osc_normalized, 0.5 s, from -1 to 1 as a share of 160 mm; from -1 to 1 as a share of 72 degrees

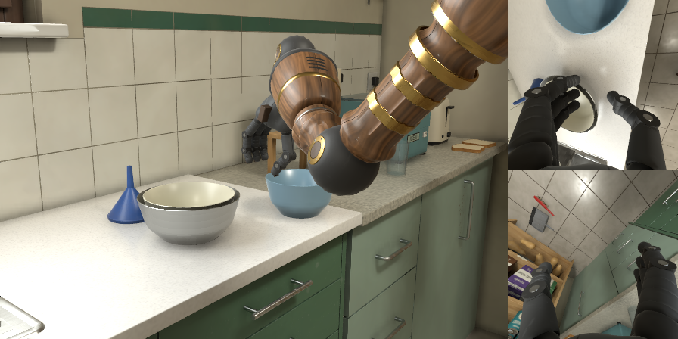R 699 -237 204, 0 0 -100, 0 100 0, 126, tips 0 -75 145, 23 74 147, 0 74 147, -23 74 147. L 631 453 165, 27 20 -94, -75 -57 -34, 41, tips 0 31 145, 23 -28 147, 0 -28 147, -23 -28 147. Camera -453 584 408, 97 -9 -23, -10 -100 0

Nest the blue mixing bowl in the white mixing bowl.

[0.000, 0.000, 0.000, 0.000, 0.000, 0.000, -1.00, 0.000, 0.000, 0.000, 0.000, 0.000, 0.000, 0.000, 0.000, 0.000, 0.000, 0.000, 0.000, 0.237, -0.612, -0.046, 0.083, -0.142, -0.179, 0.34, 0.000, 0.000, 0.000, 0.000, 0.000, 0.000, 0.000, 0.000, 0.000, 0.000, 0.000, 0.000]
